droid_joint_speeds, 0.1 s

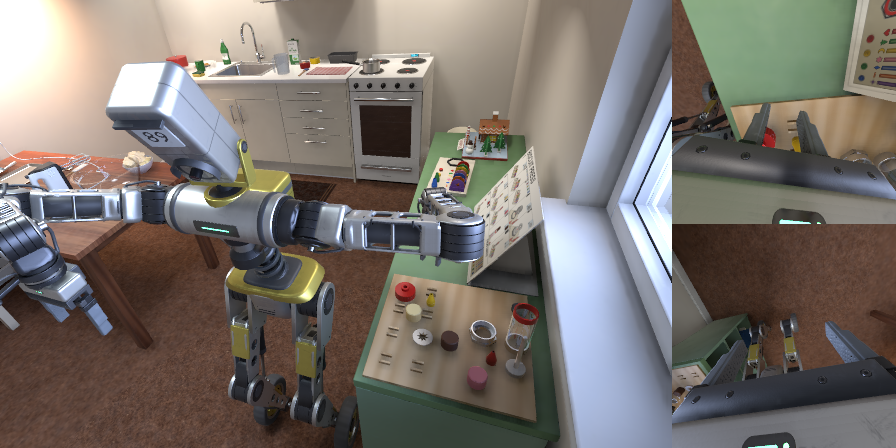R joints 116 44 -91 111 -66 99 -111, 372 -155 306, 0 0 -100, 0 -100 0, 110. L joints -38 97 -124 115 -88 -71 -39, -209 445 85, 0 0 -100, 32 95 0, 38. Torso joints 429. Base. Camera 627 523 831, -74 -33 -59, -33 94 -10

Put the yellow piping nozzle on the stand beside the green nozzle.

[0.00, 0.00, 0.00, -0.01, 0.00, 0.00, 0.00, 0.00, 0.08, 0.73, 0.44, 0.40, -0.19, 0.64, 0.19, 0.66, 0.000, 0.000, 0.000, 0.00]
